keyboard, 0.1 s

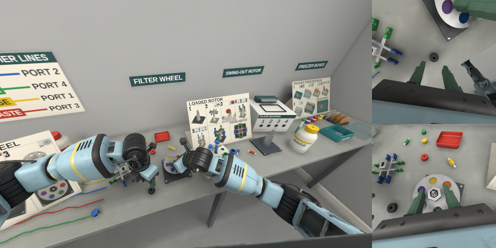R -53 524 381, -53 70 49, 68 1 73, 46. L -158 507 264, 2 100 -1, 84 -2 -54, 42. Base. Camera 592, 0 61 79, 100 0 0

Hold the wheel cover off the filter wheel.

R> f1 x40
